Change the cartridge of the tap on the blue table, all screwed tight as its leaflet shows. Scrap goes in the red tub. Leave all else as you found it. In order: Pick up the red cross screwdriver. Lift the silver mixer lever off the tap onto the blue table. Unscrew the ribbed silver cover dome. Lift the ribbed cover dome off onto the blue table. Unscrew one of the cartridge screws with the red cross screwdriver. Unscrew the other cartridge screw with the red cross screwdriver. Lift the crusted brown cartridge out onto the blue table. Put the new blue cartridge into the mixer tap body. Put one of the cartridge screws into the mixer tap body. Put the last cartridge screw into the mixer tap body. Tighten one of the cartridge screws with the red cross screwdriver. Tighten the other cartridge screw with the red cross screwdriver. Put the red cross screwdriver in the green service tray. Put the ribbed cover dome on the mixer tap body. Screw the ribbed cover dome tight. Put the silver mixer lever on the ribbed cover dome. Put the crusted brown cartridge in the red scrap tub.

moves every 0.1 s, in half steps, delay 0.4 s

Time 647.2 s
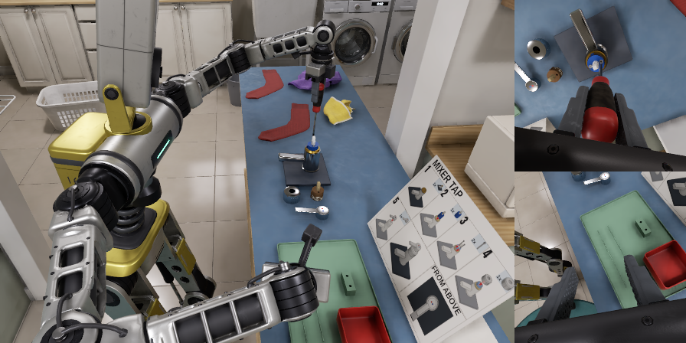C538 R517652366512571569598500482055e441617308 L546647537499600500557501582029e480617549

L500502500501590499500
L500500500499612499500
L500502500499616499500e494496503
L500502500499616499500
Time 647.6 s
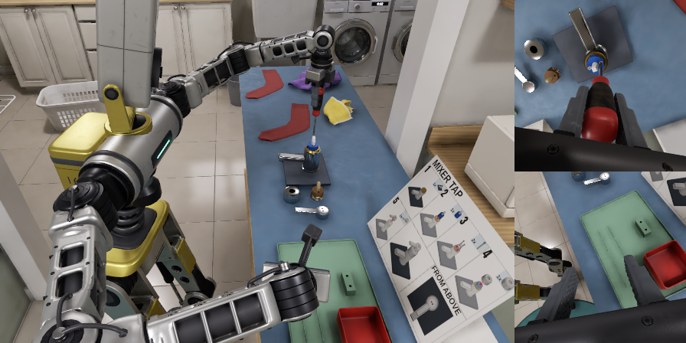C538 R517652366513571569598500482055e441617308 L546651537499600500558501582029e479618549

L501500499500618500500
L501500499500618500500
L501500499499618499500
L500500500499616499500e497496503
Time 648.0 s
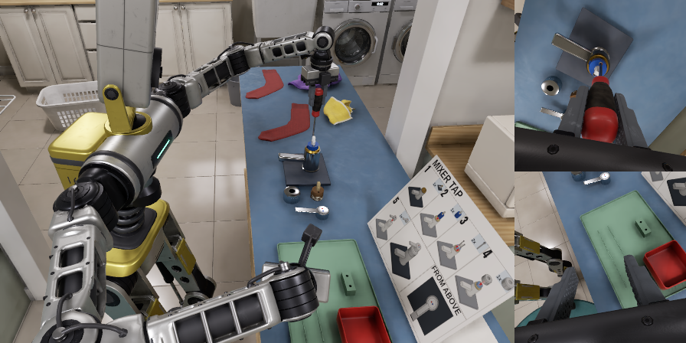C538 R517652366512571569598500482055e441617308 L546651537499600500598501522029e479618549

L501500499499616499500
L501500499499618499500
L501500499499618499500
L501500499499618499500
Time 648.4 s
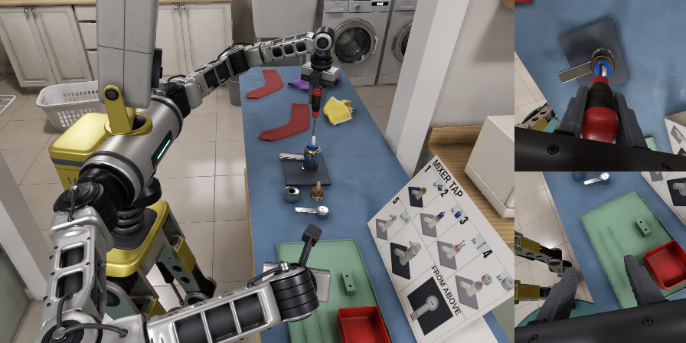C538 R517652366513571569598500482055e441617308 L546651537499600501580501440029e479618549

L501500499499618499500e499496501
L501500499499616499500
L501500499499616499500
L501500499499618499500
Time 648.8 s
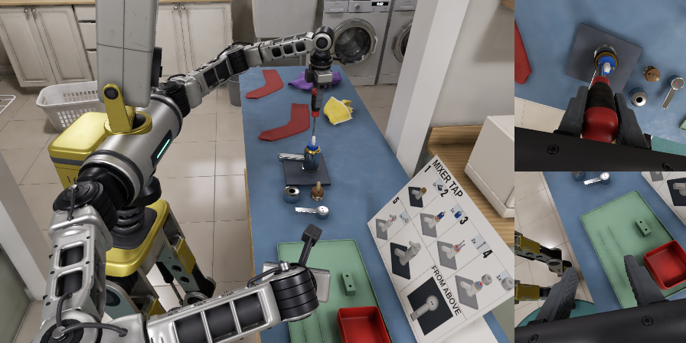C538 R517652366512571569598500482055e441617308 L546651537500600501507501400029e479618550

L501500499499618499500
L501500499499618499500
L501500499499616499500e496494501
L500500497499616499500
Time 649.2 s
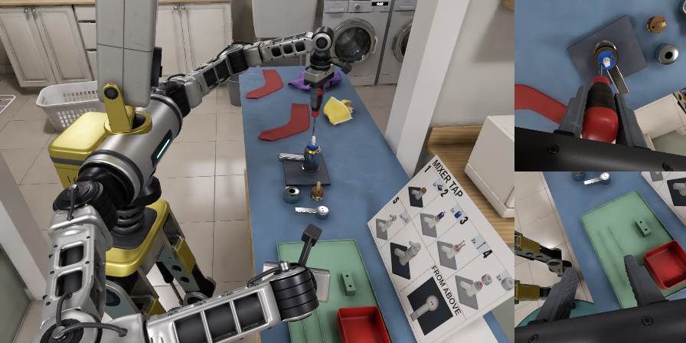C538 R517652366513571569598500482055e441617308 L546652537500600501429501429029e479618550

L499500499499618499500
L500500500500618500500
L500500500499616501500
L500500500500616500500
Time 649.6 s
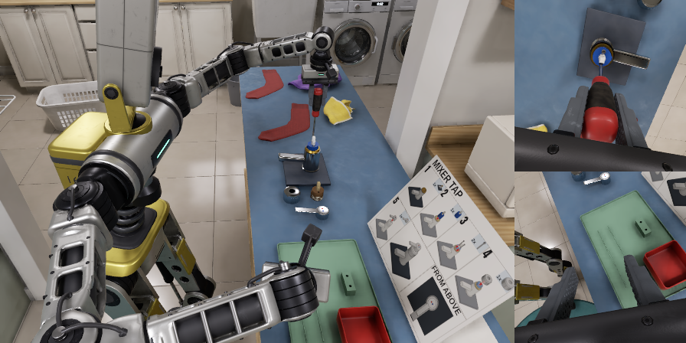C538 R517652366512571569598500482055e441617308 L546652537500600500400500508029e479618550

L499500499499610499500e499496501
L500500500499570499500
hold
hold
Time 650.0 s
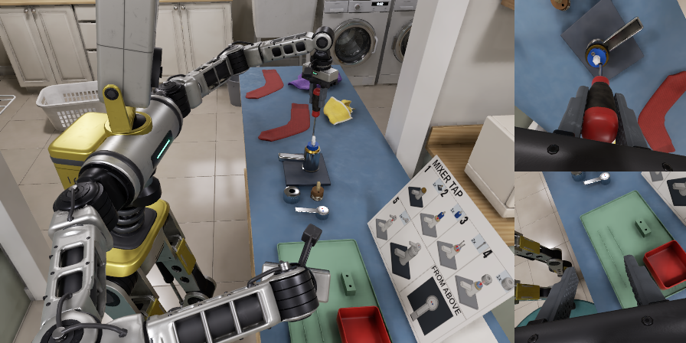C538 R517652366513571569598500482055e441617308 L547652537500600500440500580029e479618550

L501498499500500500500
hold
hold
L500488500499500499500
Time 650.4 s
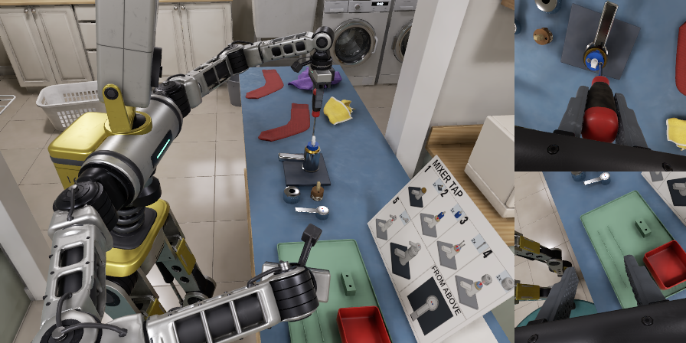C538 R517652366513571569598500482055e441617308 L546652537500600500488500599029e479618550

L500474500499498499500
L499464499500484500500
L500464500500464500500
L500474500500434500500
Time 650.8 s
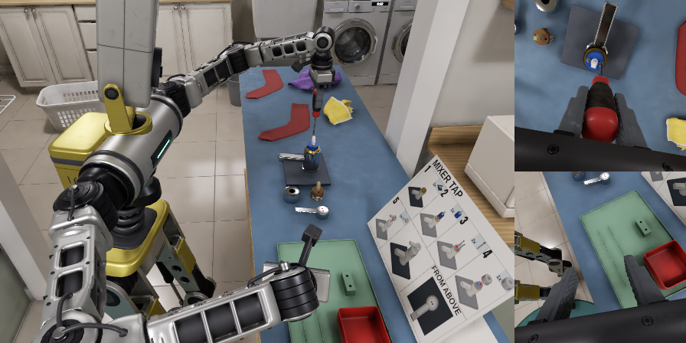C538 R517652366512571569598500482055e441617308 L547652537499600500489500599029e479618549

L500486500501408501500
L500494500500394503500
L500496500499390501500e501494499
L499496501500390500500
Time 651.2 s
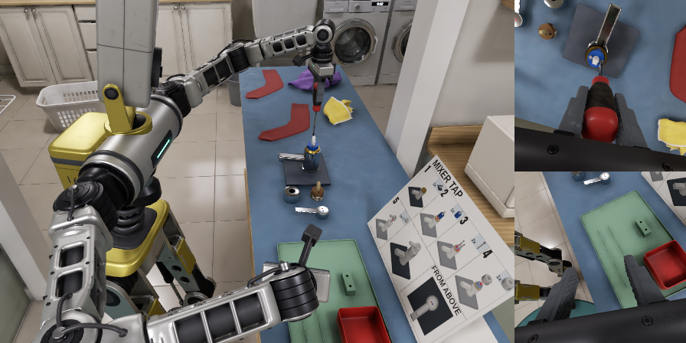C538 R517652366512571569598500482055e441617308 L546646537500600499481501598029e480616549

L499494501501392501500
L500494500501392501500
L500496500501390501500
L500494500500390500500e500494500
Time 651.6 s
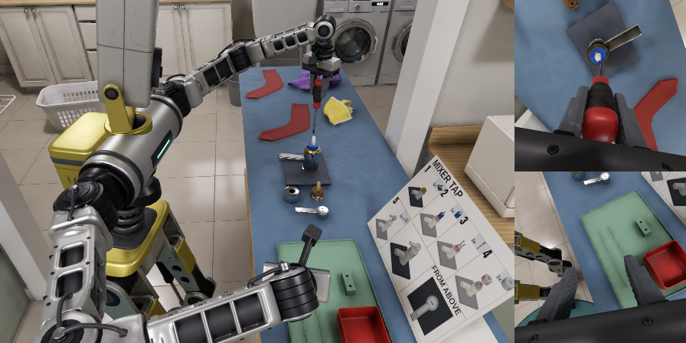C538 R517653366512571569598500482055e441617308 L547643537500600499418500557029e481615548

L500494500500392500500
L500494500500392500500
L500496500499390501500
L500494500499390501500
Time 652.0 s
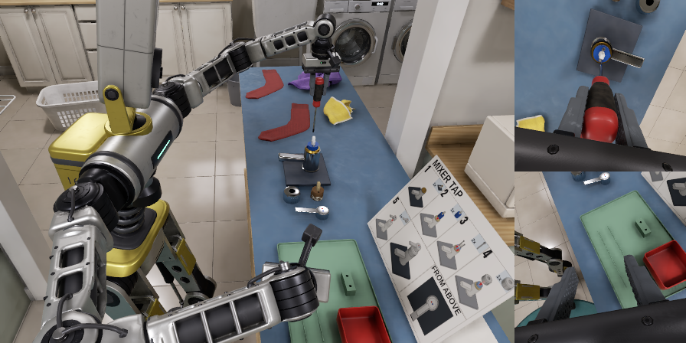C538 R517652366513571569598500482055e441617308 L546642537500600500402500480029e481615548

L499494499500390500500e500494500
L499494499501390501500
L500494500500392500500
L500494500500392500500
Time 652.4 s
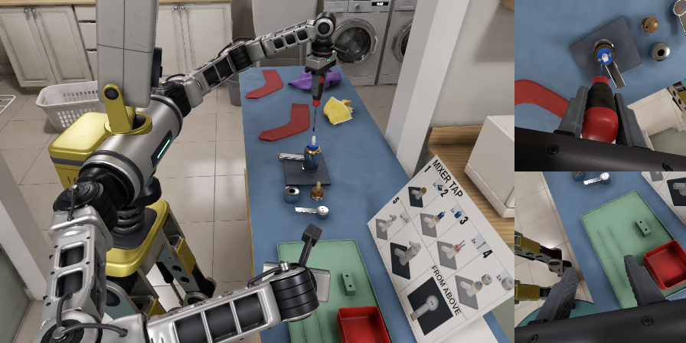C538 R517652366512571569598500482055e441617308 L546641537500600500446500416029e481615548

L500494500500390500500
L500494500500390500500
L500496500500390500500e500494500
L500498500499390501500
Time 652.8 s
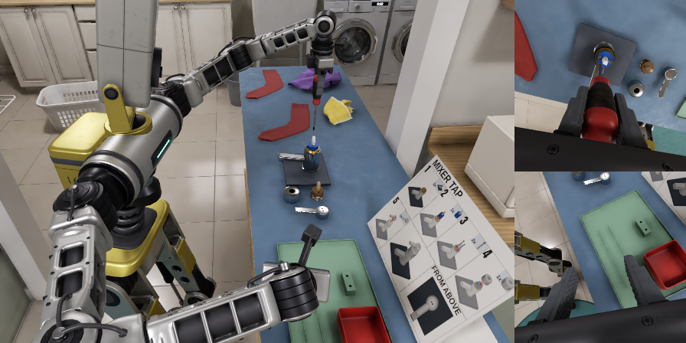C538 R517652366512571569598500482055e441617308 L546640537499600500513500401029e481614547

L500498500500392500500
L500502500501392501500
L500504500500390500500
L500504500500390500500e499498501
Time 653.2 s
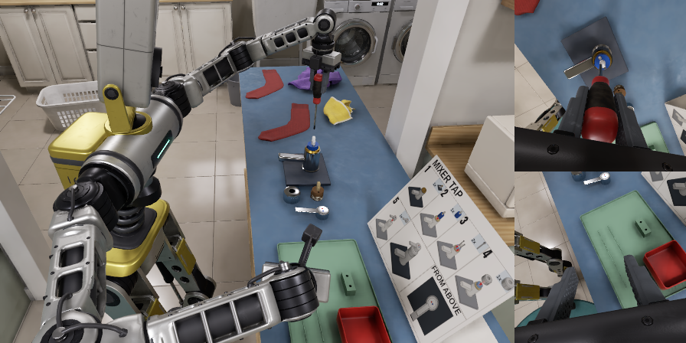C538 R517652366512571569598500482055e441617308 L546639537500600500586500449029e482614547

L499506501500394500500
L500514500500414500500
L500524500500438500500
L500528500500468500500
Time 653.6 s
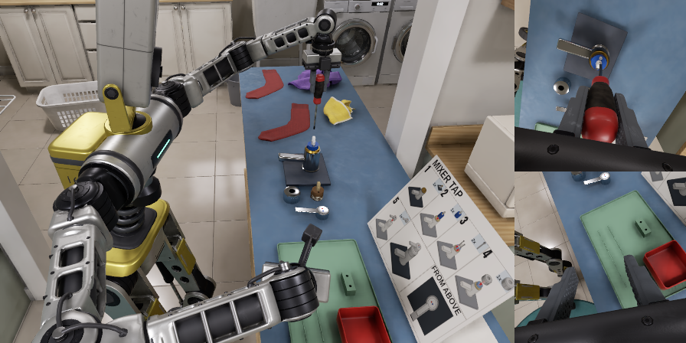C538 R517652366512571569598500482055e441617308 L546639537500600500597500526029e482615547

L499526499
L499516499500498500500
hold
hold
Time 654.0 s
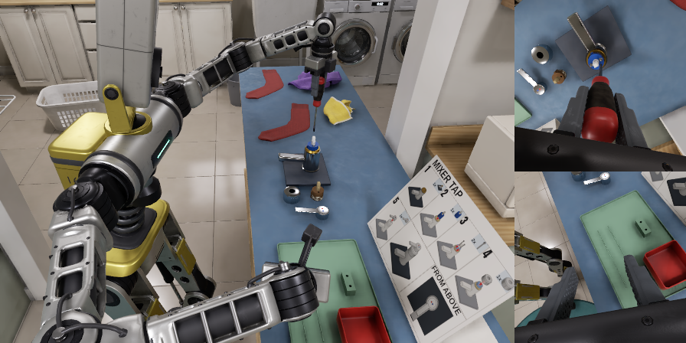C538 R517652366512571569598500482055e441617308 L546642537500600500562500578029e481615548

hold
L500506500500498500500
L501514501500496500500
L500516503500496500500
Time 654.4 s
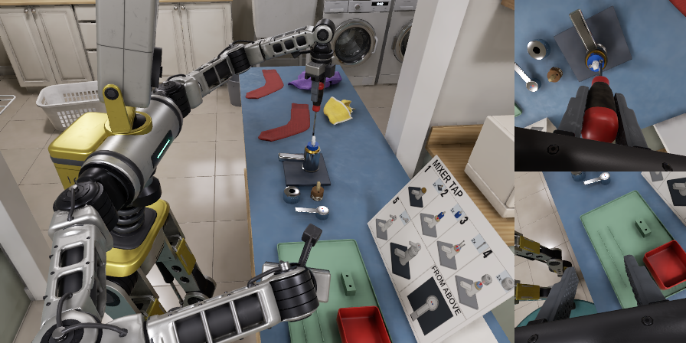C538 R517652366513571569598500482055e441617308 L546646537500600500558500581029e480617549

L499516501500496500500
L500516500
L500516500500508500500
L500510500500548500500
L500504500500590500500
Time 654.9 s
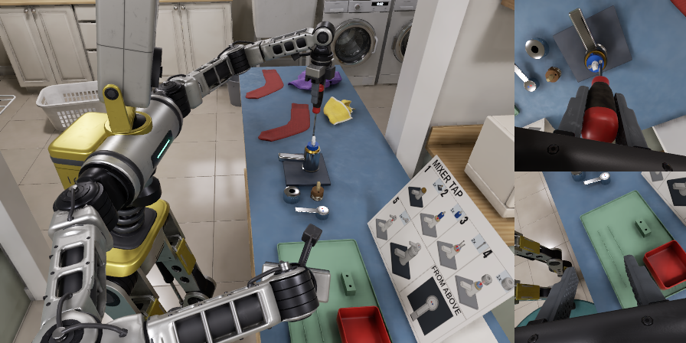C538 R517652366512571569598500482055e441617308 L546648537500600500557500582029e480618549

L500500500500612500500e497494500
Re497494500 L500500500500616500500
L500500500500616500500
L500500500500616500500
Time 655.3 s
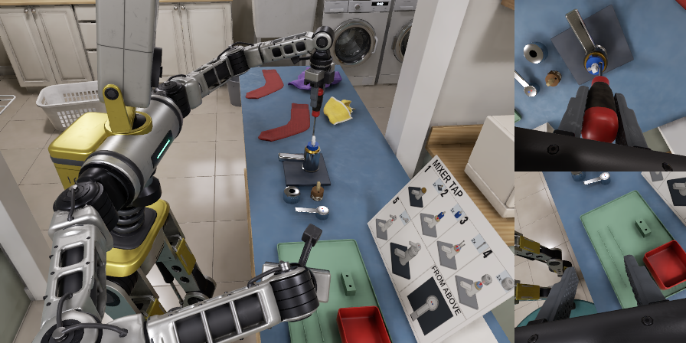C538 R517652366512571569598500482055e441617308 L546651537500600500567500574029e479619550

L500500500500618500500
L500500500500618500500
L500500500500618500500
L500500500499616499500
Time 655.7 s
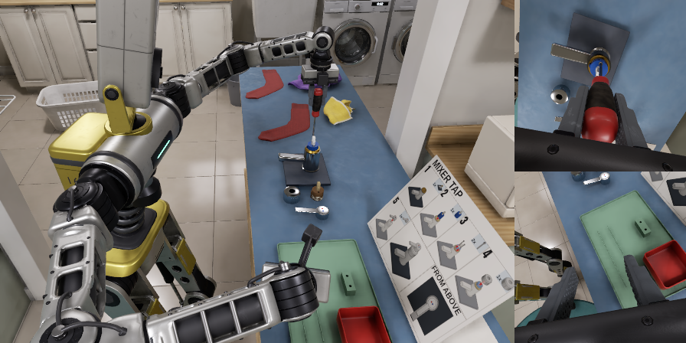C538 R517652366513571569598500482055e441616308 L546651537499600500600501501029e479618550

L500500500499616499500e499496501
L501500499500618500500
L501500499500618500500
L501500499500616500500
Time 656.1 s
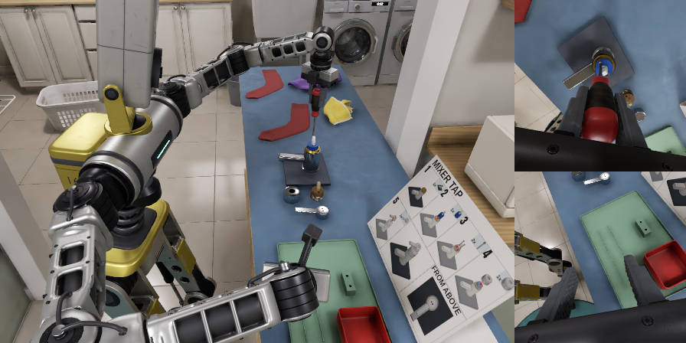C538 R517652366513571569598500482055e441616308 L546651537500600501565501424029e479618550

L500500500500616500500
L500500500500618500500e499498501
L500500500500618500500
L500500500500616500500
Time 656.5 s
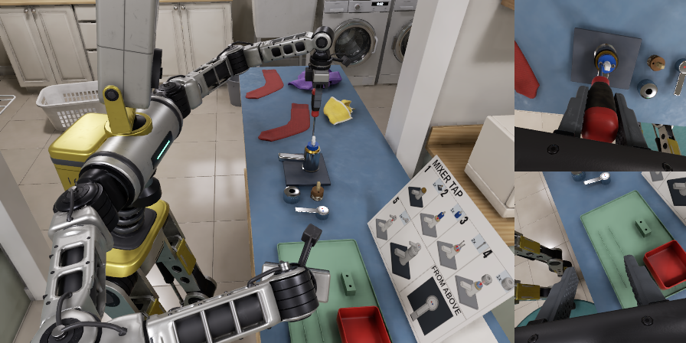C538 R517652366512571569598500482055e441616308 L546651537500600501486501401029e479618550

L500500500500616500500
L499500499500618500500e500494500
L499500499500618500500
L500500500500618500500
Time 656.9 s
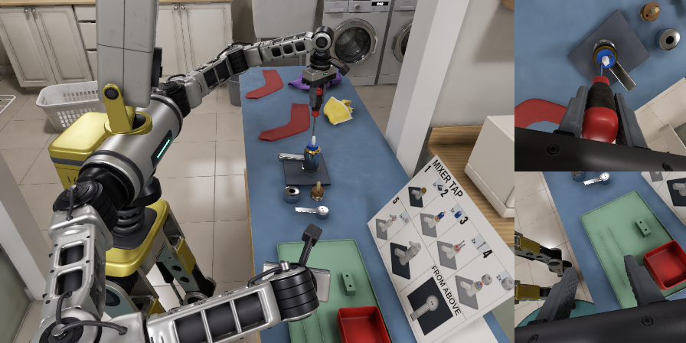C538 R517652366513571569598500482055e441616308 L546651537500600501422501437029e479618550

L500500500500616500500
L500500500500616500500
L500500500500618500500
L500500500500610500500e500494500
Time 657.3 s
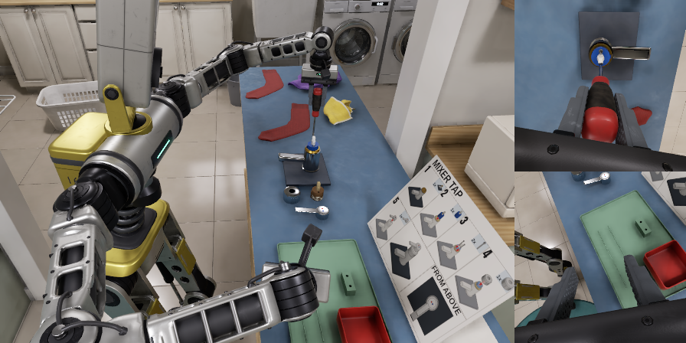C538 R517653366512571569598500482055e441616308 L546651537501600500404501528029e478618550

L500500500500570500500
hold
L500500500500504500500
hold
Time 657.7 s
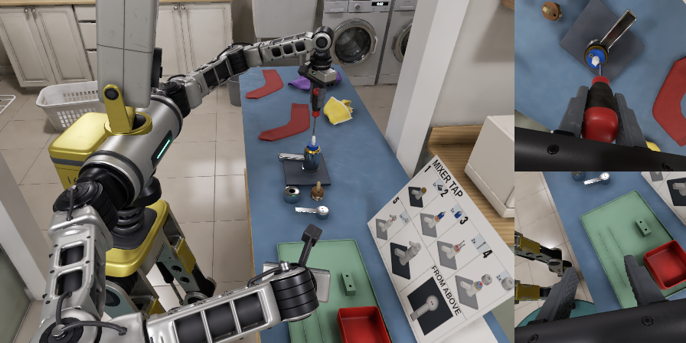C538 R517652366513571569598500482055e441616308 L546652537500600500459500591029e479619550

L500498500
L500488500
L500476500500498500500
L499464499500484500500
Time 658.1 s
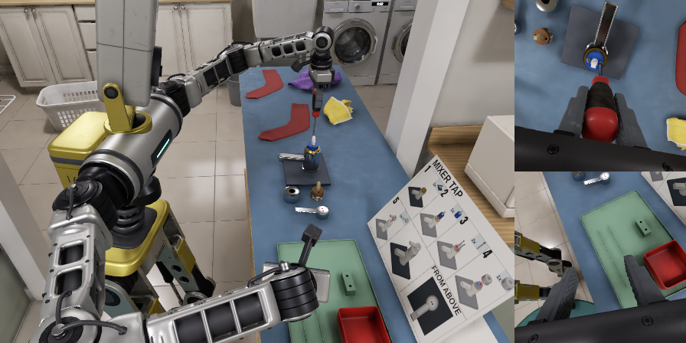C538 R517652366512571569598500482055e441616308 L546652537500600500489500599029e479618550

L500462500500464500500
L500472500500434500500
L500488500500408500500
L500494500500394500500
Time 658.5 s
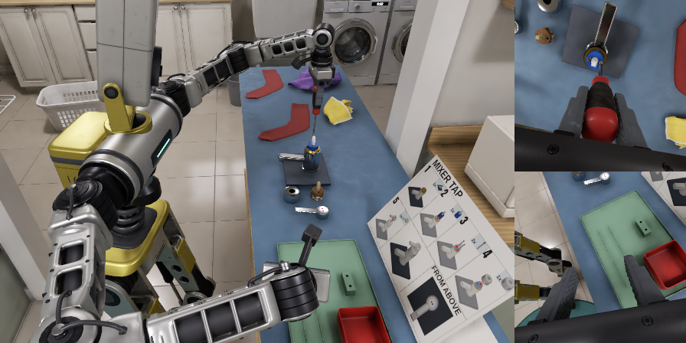C538 R517652366512571569598500482055e441616308 L546648537500600500487500599029e479617549

L500496500499390501500e501494499
L500496500500390503500
L500494500501392501500
L500494500500392500500
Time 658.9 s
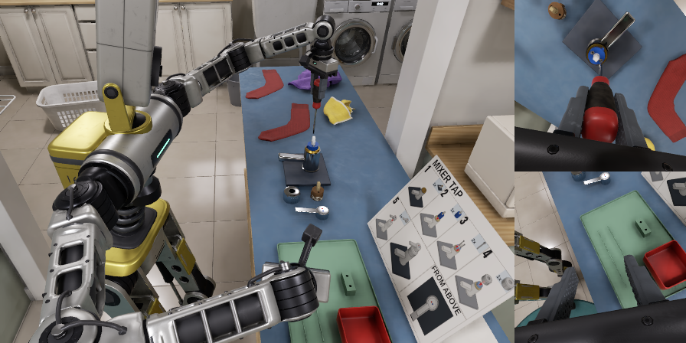C538 R517652366513571569598500482055e441616308 L546643537500600500438501579029e480616548

L500494500500390500500
L500494500499390501500
L500494500499392501500e501492499
L500496500501392501500
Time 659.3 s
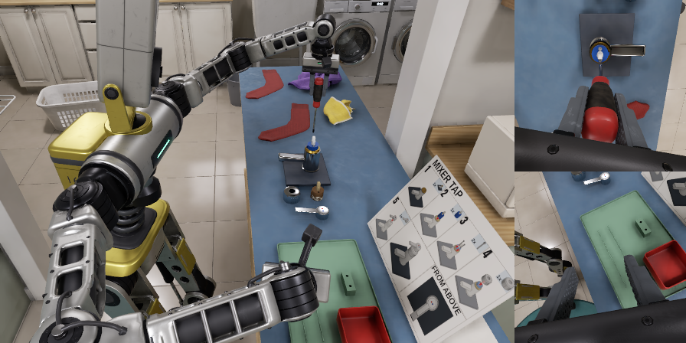C538 R517652366513571569598500482055e441616308 L546642537500600500401500510029e481615548

L499494499500390500500
L499494499500390500500
L500494500499390501500
L500494500499390501500
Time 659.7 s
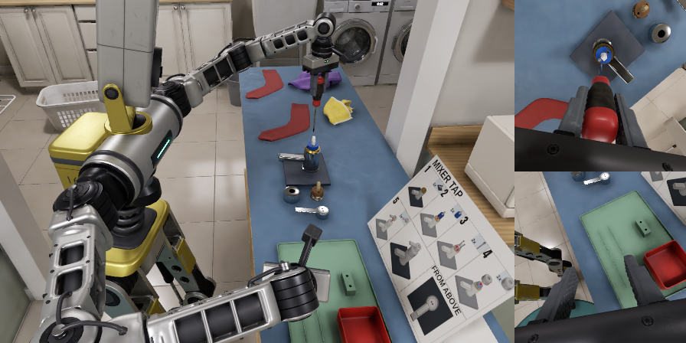C538 R517652366513571569598500482055e441616308 L546641537500600500423499436029e481615548

L500494500501392501500e499496499
L500494500501392501500
L501494499500390500500
L500496500500390500500
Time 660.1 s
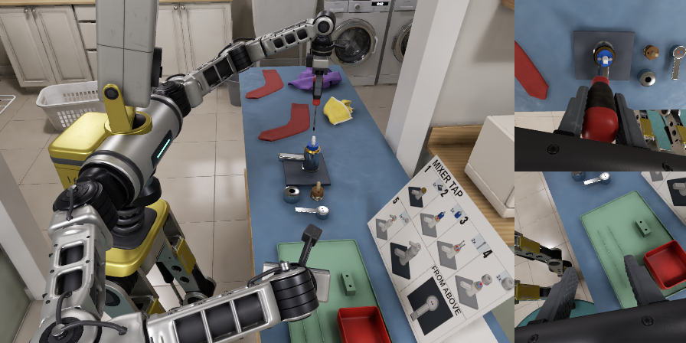C538 R517652366513571569598500482055e441616308 L546640537500600500483500401029e481615548

L500496500500390500500e500492500
L500496500500390500500
L500498500500390500500
L500502500500392500500
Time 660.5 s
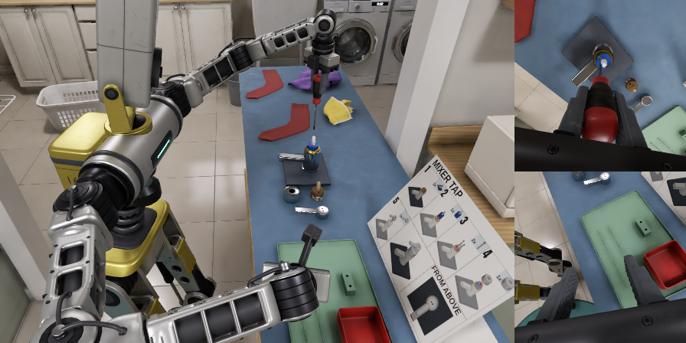C538 R517652366512571569598500482055e441616308 L546639537500600500567500426029e482614547

L500504500500392500500
L500504500500390500500
L500506500500394500500e499500501
L500514500500414500500
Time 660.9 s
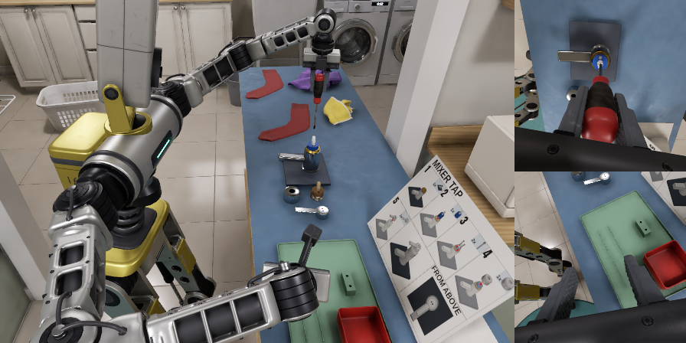C538 R517652366513571569598500482055e441616308 L546639537500600500600500497029e482614547

L500524500500438500500
L499528499499468501500
L499526499
L499516501500498500500
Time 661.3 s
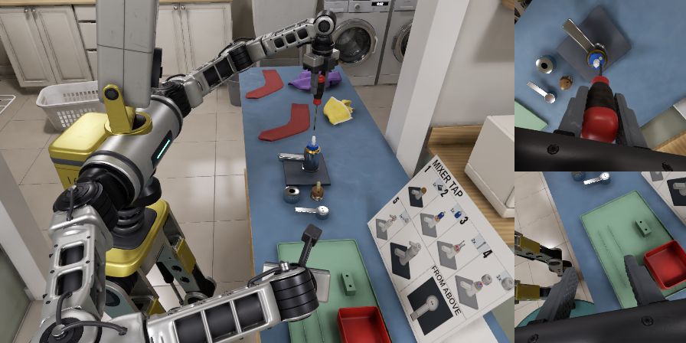C538 R517652366512571569598500482055e441616308 L546640537500600500579500561029e482615547

hold
L500500500
hold
hold
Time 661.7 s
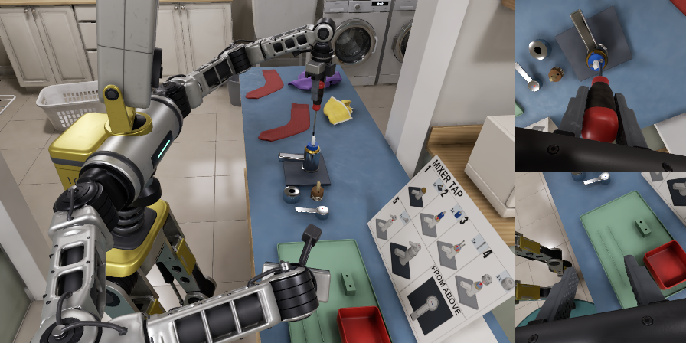C538 R517652366513571569598500482055e441616308 L546645537499600499559501581029e481617548

L501506499500498500500
L501514499500494500500
L500516500
L500516500
L500516500500498500500
L500516500500506500500
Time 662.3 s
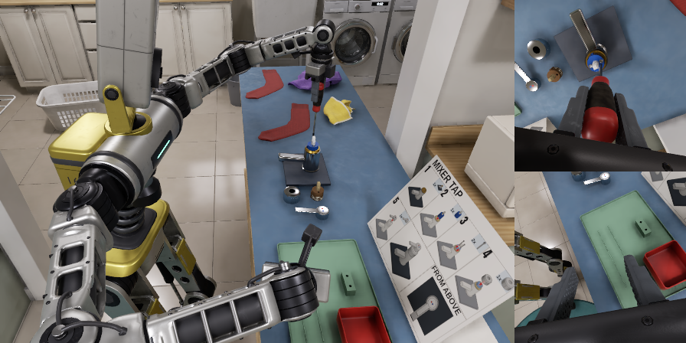C538 R517652366513571569598500482055e441616308 L546646537500600500558500582029e480617549

L500510500500548500500
L499504501500592500500e499496501
L500500500500612500500
L500500500499616499500
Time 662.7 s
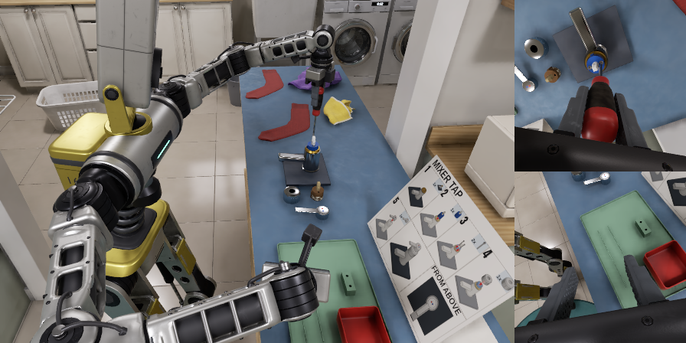C538 R517652366512571569598500482055e441616308 L546650537499600500556500583029e480618549

L500500500499616499500
L500500500499616499500
L501500499500618500500e497496500
L501500499500618500500
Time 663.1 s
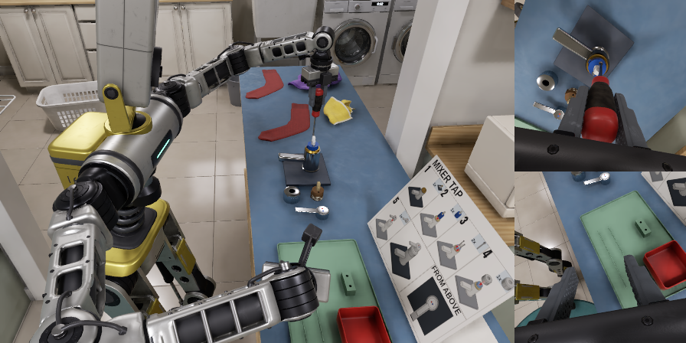C538 R517652366513571569598500482055e441616308 L546651537499600500591500542029e479618549

L501500499499616499500
L500500500499616499500
L501500499499618499500
L501500499499618499500
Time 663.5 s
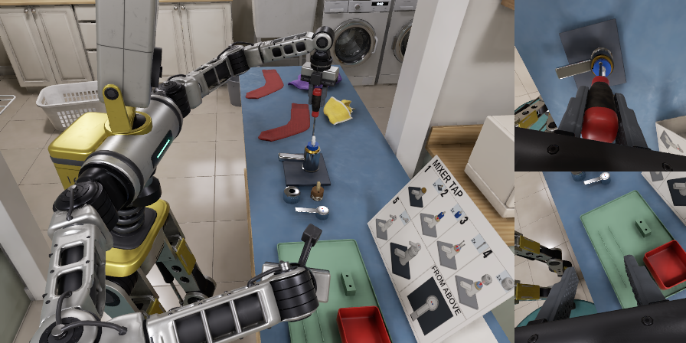C538 R517653366512571569598500482055e441616308 L546651537499600501586501449029e479618550

L501500499500618500500e500494500
L501500499499618499500
L500500500499616499500
L500502500499616499500
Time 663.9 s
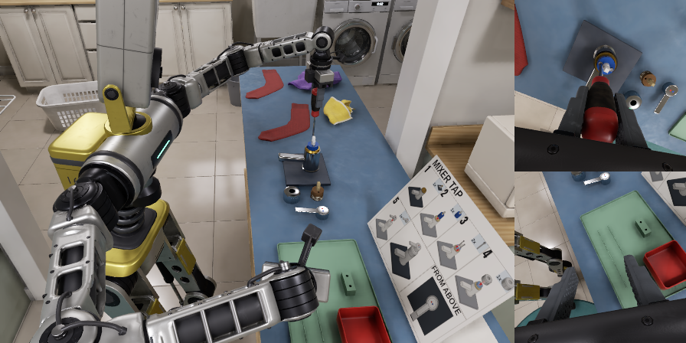C538 R517652366513571569598500482055e441616308 L546651537500600501528501404029e479619550

L501502499500618500500
L501502499500618500500
L500502500500616500500e500494500
L500502500499616499500
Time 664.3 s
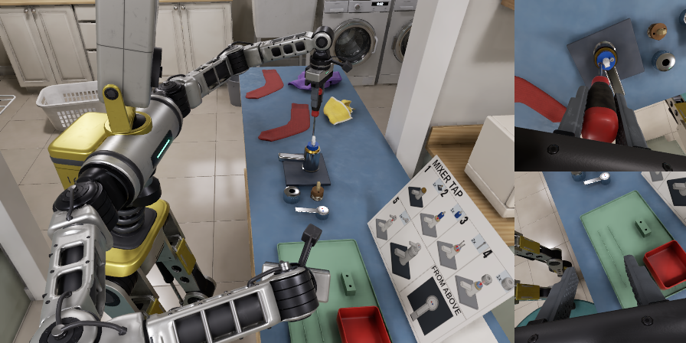C538 R517652366513571569598500482055e441616308 L546651537500600500437501422029e479618550

L500500500497618500500
L501500499499618501500
L500500497500618500500
L499500499499616499500
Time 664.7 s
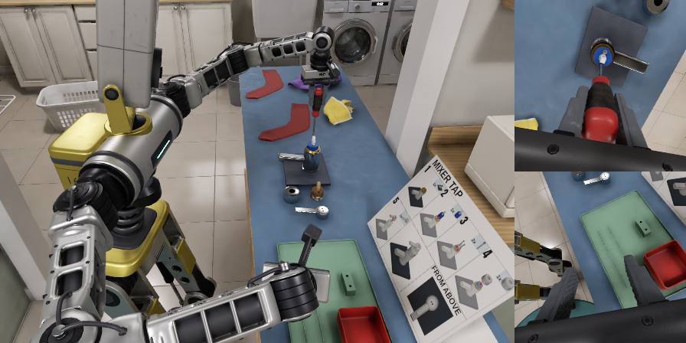C538 R517653366512571569598500482055e441616308 L546651537500600501401500486029e479618550

L500500500499616499500e499494501
L500502500499610501500
L500500500500570500500
L499500499500526500500
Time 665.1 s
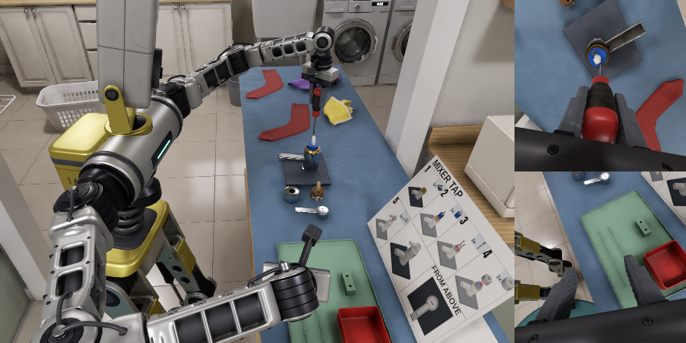C538 R517652366513571569598500482055e441616308 L546651537500600500432500574029e479618549

hold
hold
L500496500
L500496500499492499500
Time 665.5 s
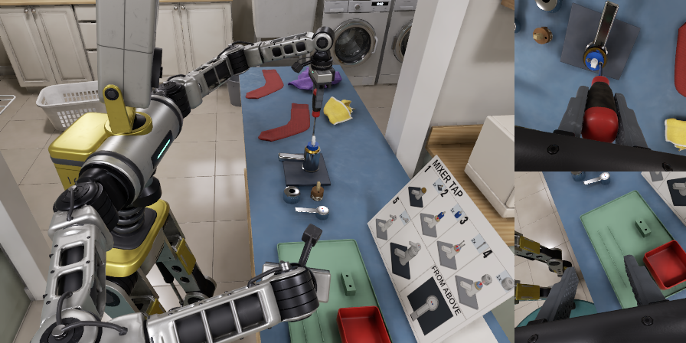C538 R517652366513571569598500482055e441616308 L546652537500600500487500599029e479618550

L500496500500452500500
L500498500500406500500
L500500500499384501500
L500500500500380500500e500496500
L500500500500378500500
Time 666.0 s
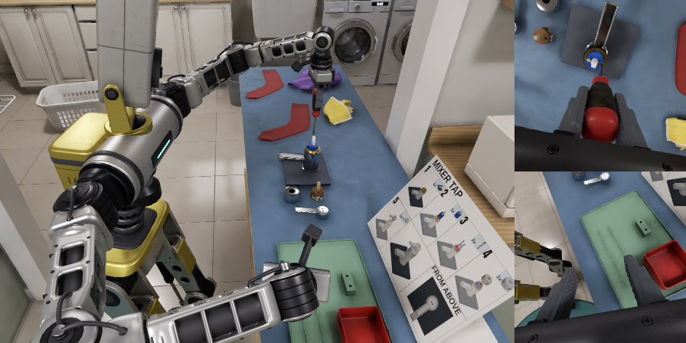C538 R517652366512571569598500482055e441616308 L546651537500600500486500599029e479618550

L500498500500378500500
L500500500499380501500
L500500500499380501500
L500500500500378503500e501496499
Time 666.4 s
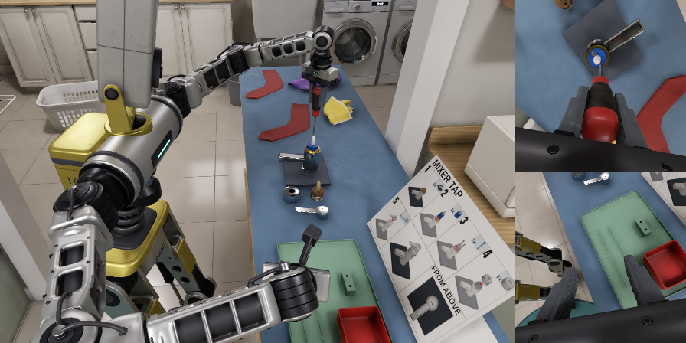C538 R517652366512571569598500482055e441616308 L546651537500600500422500562029e479618550

L500500500501378501500
L500500500500378500500
L500500500500378500500
L500498500499378501500
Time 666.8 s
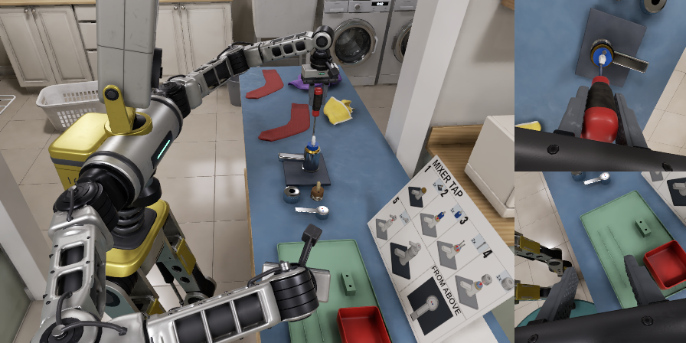C538 R517652366513571569598500482055e441616308 L546651537500600500402500479029e479618550

L499500499500380500500e500496500
L499500499500380500500
L500500500500378500500
L500500500499378501500
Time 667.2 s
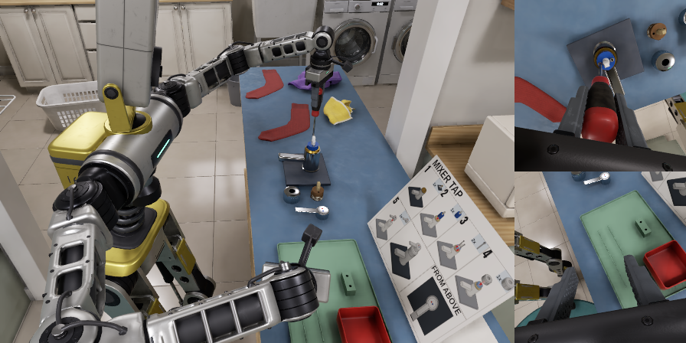C538 R517652366512571569598500482055e441616308 L546651537500600500456500410029e479618550

L500500500500378500500
L500500500500378500500e496496501
L500500500500380500500
L500498500499380499500
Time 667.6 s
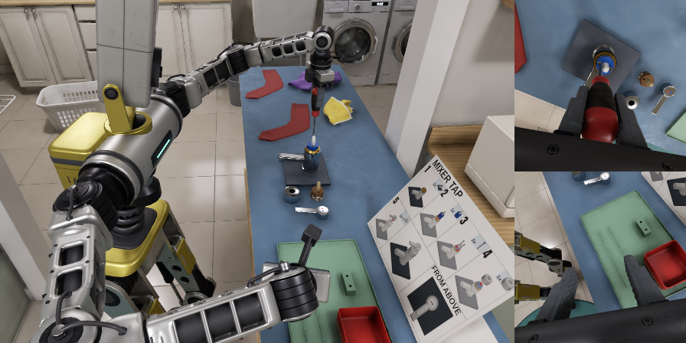C538 R517652366512571569598500482055e441616308 L546651537500600500531500405029e479618549

L500500500500386500500
L500506500500428500500
L500510500500480500500
L500510500499544499500
